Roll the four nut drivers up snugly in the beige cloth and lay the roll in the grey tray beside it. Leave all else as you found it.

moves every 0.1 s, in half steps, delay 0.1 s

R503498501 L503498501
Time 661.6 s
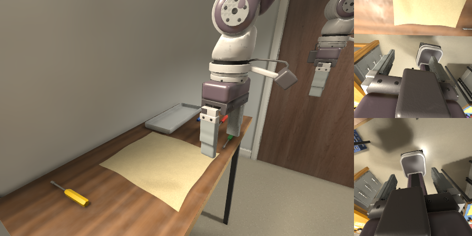C523 R614535384500600500566500575094e654422374 L526547327501600500567500574094e572439312

B502501500
B509505501
B518511502
B527517503
B536522505
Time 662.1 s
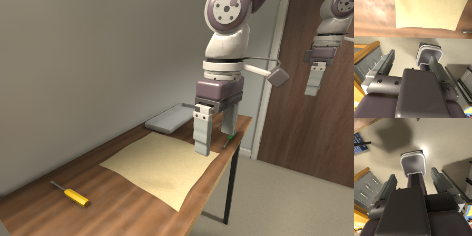C523 R609535385499600501566500575094e650422374 L521546327500600500566500575094e568439312

B543526506
B549529506
B553532506
B557535507
B559536507
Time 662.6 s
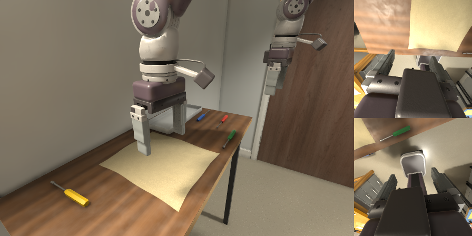C523 R574535389500600500564500577094e615422380 L488547330501600500565500576094e534439316

B560536507
B557535507
B555533507
B551530506
B546527506
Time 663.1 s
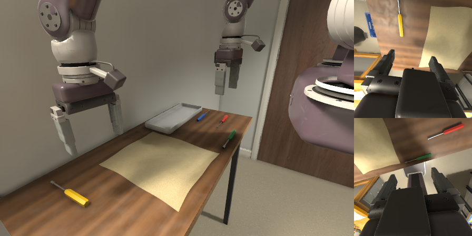C523 R537535393500600501562500578094e579422385 L453547331501600500563499578094e500439318

B540524505
B532519504
B523514503
B514509502
hold
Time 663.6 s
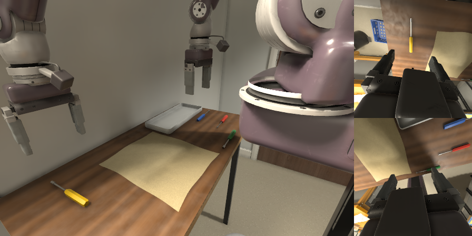C523 R519535395500600500561500579094e562422387 L435547331501600500562499579094e484439319

hold
hold
hold
hold
hold
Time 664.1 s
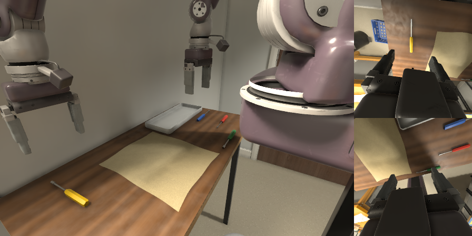C523 R519535395500600500561500579094e560422387 L435547331501600500562500579094e482439320

hold
hold
hold
hold
R504500503500498500460 L502500499500500500460
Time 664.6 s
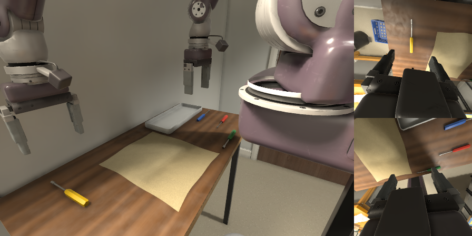C523 R519535394500600500561500579094e560422387 L435547331501600500562500579094e482439319

R513508513500488500460 L508514494500498500460
R528518529500474500460 L516530488500496500460
R544530547500456500484 L523550479501492502486
R554540560500442500500 L528566475499490503500
R562546567500434500500 L530574471498488501500
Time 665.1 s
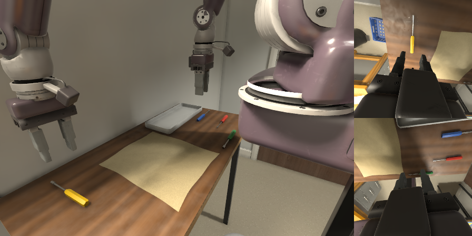C523 R526542404500600500535500594040e560424393 L439558327500600500557500582040e479444318

R564548571500432500500 L530572471500490500500
R564548571501432502500 L524556477501492502500
R564548571503432501500 L519538484501494502500
R565548573502432499500 L512518492
R565548573502432499500
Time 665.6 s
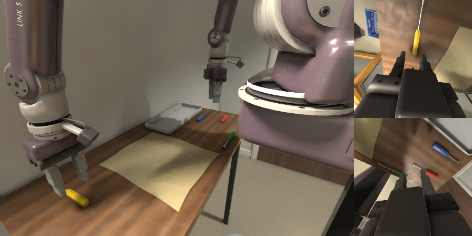C523 R543555423500600499473501596040e561431410 L444571322500600500552500586040e476451316

R564548571502432499500
R564548571503432501500
R562546570501432502500
R558544567500436500500
R546534553502450499500
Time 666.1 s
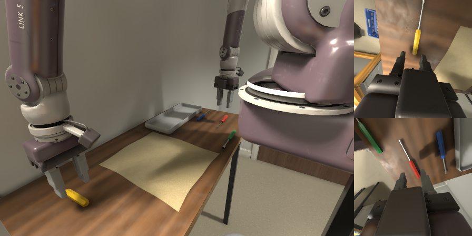C523 R558568442500600499422501563040e568442429 L444571322500600500552500586040e476451316

R534524537502466499500
R519512520502482499500
R507502505503494501500
hold
R502498499
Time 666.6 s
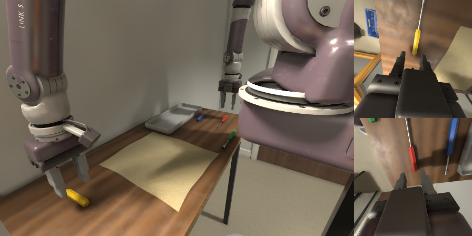C523 R563571447500600500413500550040e571446433 L444571322500600500552500586040e476451316

hold
hold
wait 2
L504496498
hold
R502498499
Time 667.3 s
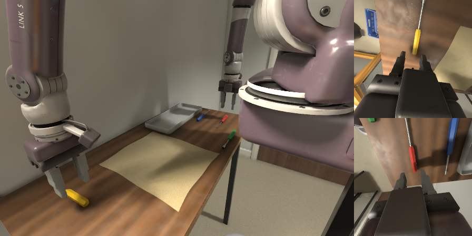C523 R563571447500600500413500550040e571446433 L445571322500600500552500586040e476451316

hold
hold
R500516500 L505518502500498500500
R498536501 L509538504500494500500
R496550502 L508552507498494501500
R496554502 L507556505498496501500
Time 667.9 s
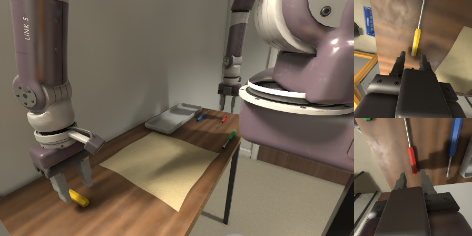C523 R562578447500600500413500550040e569452436 L446578323500600500549500587040e473456318

R498548501 L504548503500498500500
R502534499 L504536500
R501516497502500499500 L504518498
R501504497
hold
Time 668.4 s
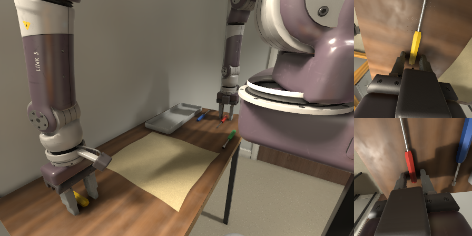C523 R562586447500600500414500550040e567459438 L446586323500600500548500588040e471463318

hold
R502500499499500498461 L502500499500500500460
Re499502494
Re502504495 Le498502501
hold
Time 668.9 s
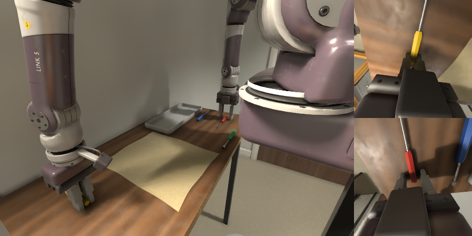C523 R562585447500600500413500550039e567459438 L446586323500600500548500588016e471463318

hold
hold
hold
hold
R502498499 L500496500
R504478498 L500476500
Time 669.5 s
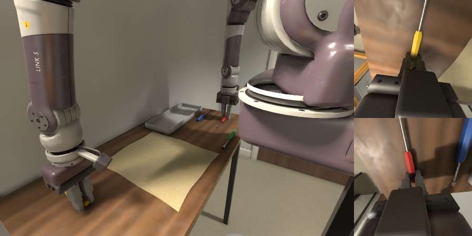C523 R562585447500600500413500550016e567459438 L446586323500600500548500588016e471463318

R501452497e502456490 L501454502500504500500e508482498
R491428491 L507444514500518500500
R475420481500502500500 L512450530501538502500
R448446463 L517472547500556500500
R424474446498502501500 L519488560500570500500
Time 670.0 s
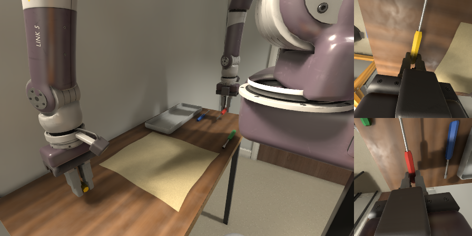C523 R559572445501600500414500551016e567447432 L447576327500600500560500580016e475455320

R412494441498502501500 L519498564500576500500
R411498437 L519498564500578500500
R412500435498502501500 L521498565500578500500
R412500435 L523498564502578499500
R411498437499502503500 L523498564502576499500
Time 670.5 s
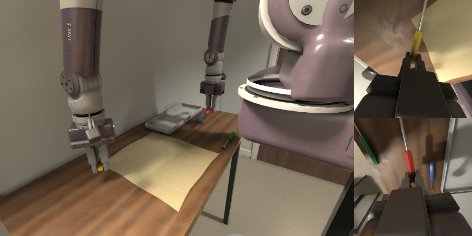C523 R537569430501600500415501552016e552445418 L452575343500600499597501524016e480454332

R409498438499504503500 L520498564502576499500
R412500439 L520500562500576500500
R411500437498502501500 L519504560500574500500
R411500437498502501500 L515524544502552499500
R411498437 L511546526503530501500
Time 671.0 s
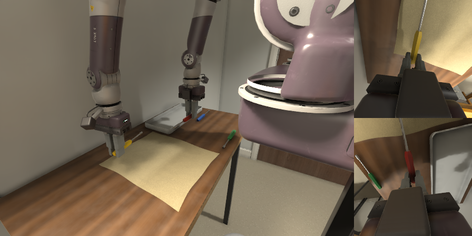C523 R511569412501600500416501554016e537449401 L457576361500600499587500451016e484457344

R410498435499502503500 L505550511
R411502437 L503538501
R414512440498504501500 L502520499500500500500
R421526445 L502506499
R452548466
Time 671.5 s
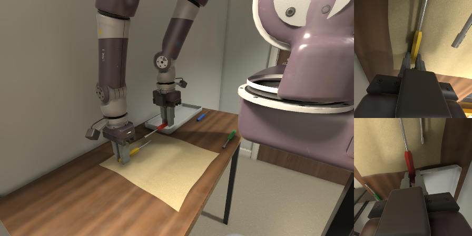C523 R488571396501600500417501556016e528459389 L458586364500600500582500443016e483465346

R481566485
R497562495
R500546500501500502500
R503522501
R502506499
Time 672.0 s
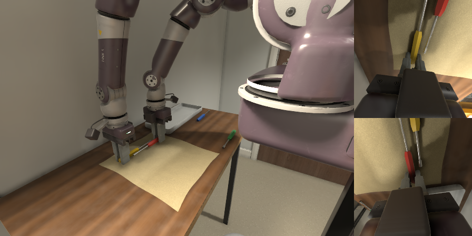C523 R484585393501600500417501556016e524471389 L458586364500600500582500443016e483465346

hold
hold
R503500501500500500513 L502500499500500500513
hold
hold
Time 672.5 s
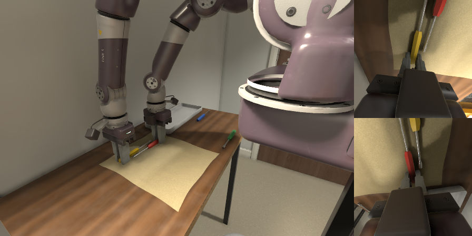C523 R483585393501600500417501556027e524471388 L458586364500600500582500443028e482465346

hold
R503498501 L504498500
R503488501 L504490500
R503476501 L502478499
R504458500 L502462499
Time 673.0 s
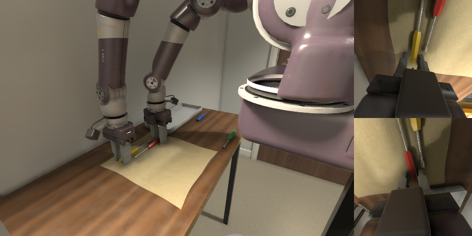C523 R484584393501600500417501556029e524469388 L458585364500600500583500443029e483463346

R512446501500500500511 L506454504501500502511
R546452506 L524452526
R585466514500498500500 L546456548500498500500
R607480518 L562472567
R614488519500498500500 L571488576502498499500
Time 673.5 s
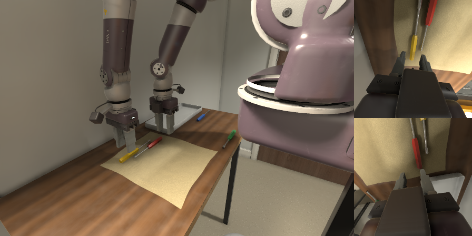C523 R492574394500600500417500556040e529457389 L463575368499600500583501444040e488455348

R616494518 L573496580502496499500
R616496518 L576496581502496499500
R615496516499498498500 L575496579504498498500
R615494516 L575496579504498498500
R615494516502498499500 L573496580
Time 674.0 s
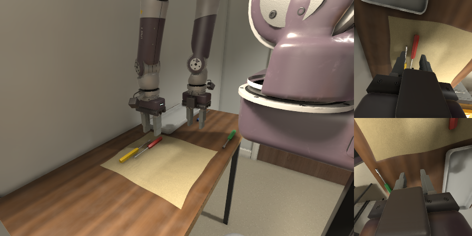C523 R522572399500600500416500555040e539447395 L481573389499600501584501446040e502454360

R614494517502498499500 L573496580504496500500
R613496515499498498500 L575498579
R607496514499498498500 L572496578
R590496511 L572496578502498499500
R566496507502498499500 L572496578504496498500
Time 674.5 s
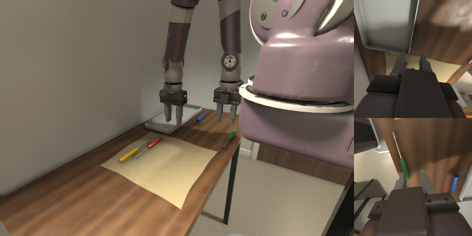C523 R554570405500600499415500553040e552443408 L502572412499600502585502448040e518459372

R535498503 L572498578504496498500
L572496578
R501500497 L571496576504498498500
L568496573
Re479506511 L556498559503498501500
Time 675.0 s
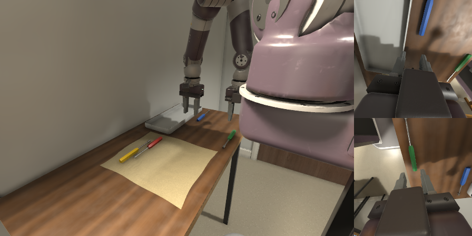C523 R560570406500600500415500553040e554444410 L521571433499600504587503451040e531468380

L541498542503498501500
Re484502508 L520498522
hold
hold
hold
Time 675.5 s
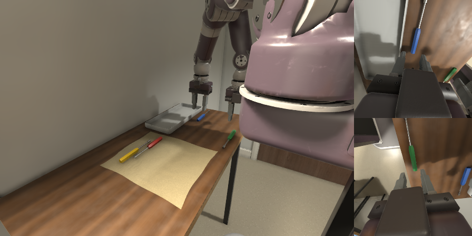C523 R560570406500600500415500553040e552444411 L529571441499600505587503451040e534473382

hold
hold
hold
L498498496
hold
hold
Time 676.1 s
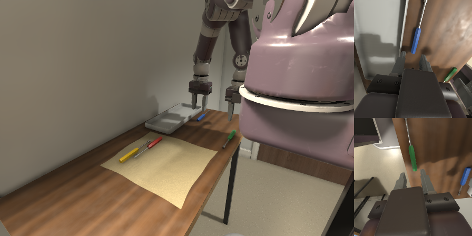C523 R560570406500600500415500553040e552444411 L528571441499600505587503451040e534473382

hold
L501516497500502500500
L504536498499504498500
L504552498501504497500
L502554499502504499500
L502546499
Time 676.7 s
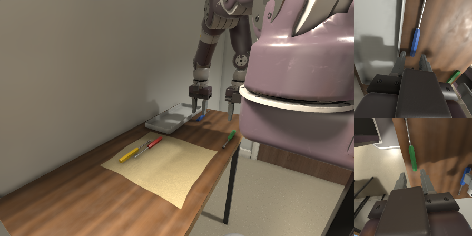C523 R560570406500600500415500553040e552444411 L529578441500600505586502450040e534479383

L502534499
L500518500
L499504498
hold
hold
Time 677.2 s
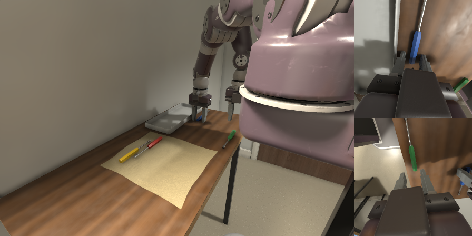C523 R560570406500600500415500553040e552444411 L529586441500600505586502449040e534486383

L499498498500500500460
hold
hold
L501498497
R499508498 L501486497
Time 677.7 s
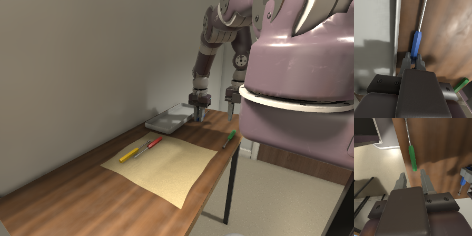C523 R560570406500600500415500553040e552444411 L529586441500600505586502449016e534486383

R498526501 L501464497
R496542502 L490448485
R494552501 L471446461
R496550500 L453460436
R499540498 L441480422499502498500
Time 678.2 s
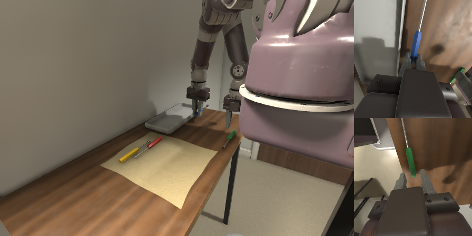C523 R559582407500600500415501553040e547456415 L523575434500600506586503449016e530470380

R501524497 L437494413
L435498410498502501500
R501500497 L433498410498502501500
L433500410
L433500410497502499500
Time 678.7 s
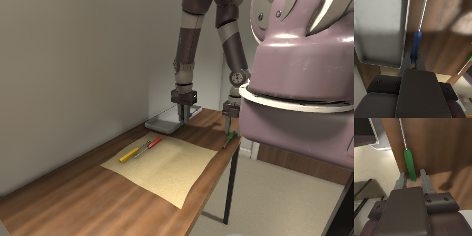C523 R559585407500600500415500553040e546460416 L508574414501600506585502447016e521461373

L433500410
L433500410498502501500
L433500410498502501500
L433498410498502501500
L434498412498502501500
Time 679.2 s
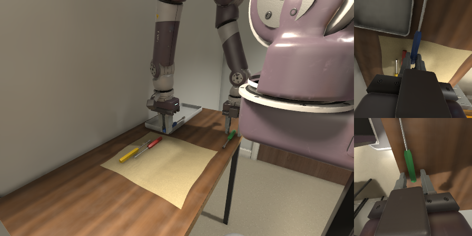C523 R559585407500600500415500553040e546460416 L489575389502600505584501446016e505454360

L433500410
L431500411498502501500
L433500410497502499500
L434500412
L444516423498502501500
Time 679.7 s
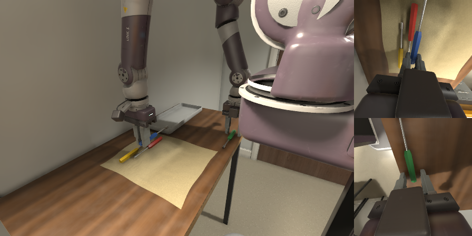C523 R559585407500600500415500553040e546460416 L473575369503600504583500445016e494453349

L459538444
L477550467
L490546485
L498532496
L502514499
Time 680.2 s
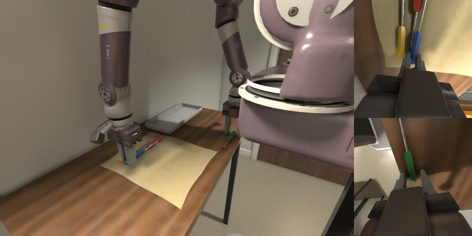C523 R559585407500600500415500553040e546460416 L465585359503600503583500444016e484461342

hold
hold
hold
hold
R502498499500500500460 L502500499500500500510
L502500499500500500509
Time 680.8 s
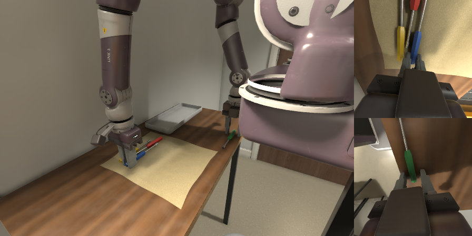C523 R559585407500600500415500553037e546460416 L465585359502600503583500444016e484463343

hold
L502500499500500500497
hold
hold
R500496500 L502498499
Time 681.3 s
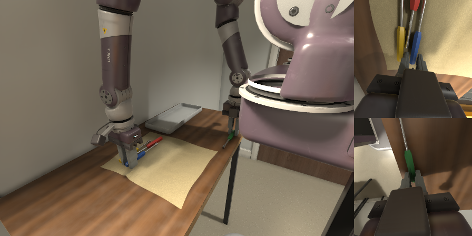C523 R559585406500600500415500553016e546460416 L465585359502600503583500444022e484463343

R500478500 L502488499
R499454498 L502478499
R487432496 L502466499500500500503
R471424490 L497456499500500500514
R440446483 L476450505
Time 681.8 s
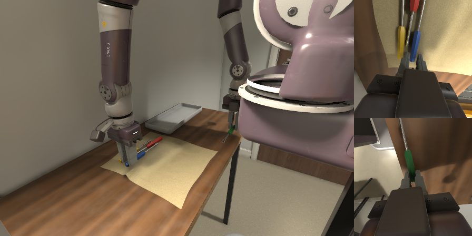C523 R557574406500600500415500553016e549446410 L465580359502600503583500444035e486457342

R412478477500502500500e492478466 L448452512498500501500e489476496
R395494474 L422466519496500502500
R394498475500502500500 L412482521495500503500
R397500473500504500500 L427488519
R397500473 L448490512499500503500
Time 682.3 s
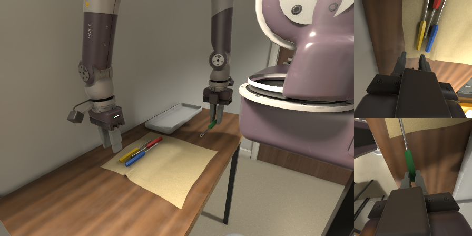C523 R533569400501600500416501554016e542443396 L448572363501600501583499444036e481457342

R396498471 L476494505499500503500
R396498471499502503500 L494496501
R397500473
R397502473498502501500
R400512474498502501500
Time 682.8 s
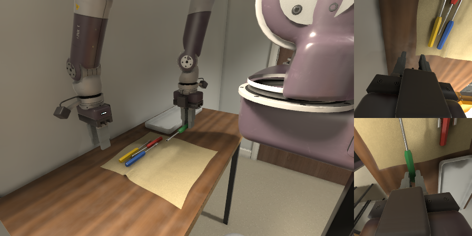C523 R508569393501600500417500556016e535448389 L443571364501600500583500444036e480459342

R410526476
R444548486
R479564493
R497560499 L503498501
R503542501
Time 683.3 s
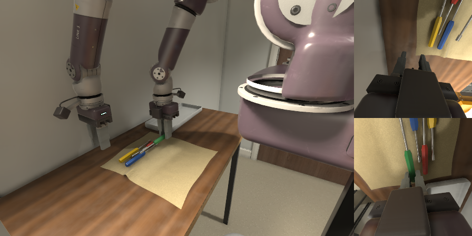C523 R490581388501600500417501556016e526465386 L443571364500600500583500444036e480459342

R503522501501502502500
hold
hold
hold
hold
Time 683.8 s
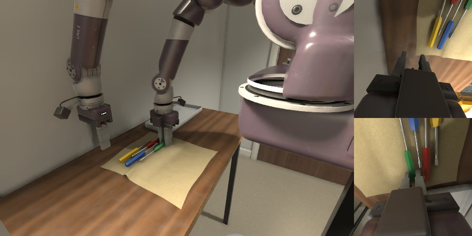C523 R490585388500600500418500557016e525467386 L443571364501600500583500444036e480459342

hold
L504498503
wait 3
R503502501500500500510
R503502501500500500509
hold
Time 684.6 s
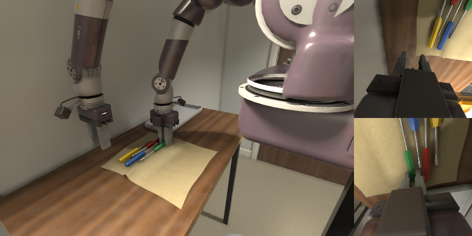C523 R490585388500600500418500557017e525467386 L443571364500600500583500444036e480459342

R503498501500500500497
hold
hold
R503492501 L503502501
R503482501 L503514501
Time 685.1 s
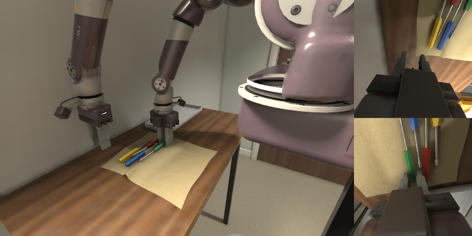C523 R490585388500600500418500557022e525467386 L443571364501600500583500444036e480459342

R502468499 L504522500
R502456499500500500503 L504524500501502502500
R490456516500500500514 L503516501
R469466545 L503506501
R449482568
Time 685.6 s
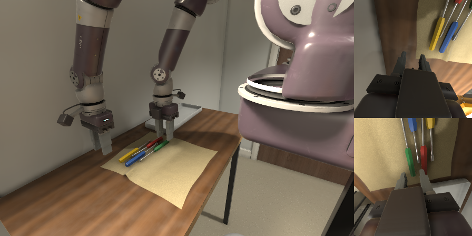C523 R488576391500600500418500557036e527461388 L443576365500600501582500443036e479463343

R438496578
R443502573
R457504557
R475502535
R491500513
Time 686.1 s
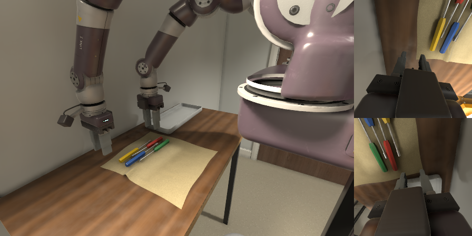C523 R475575407501600499418501557036e524470396 L443577365500600500582500443036e479463343

R499498503
hold
L502498499
R498508501501496502500 L505506493500496500500
R491524500501490502500 L513520480498492501500
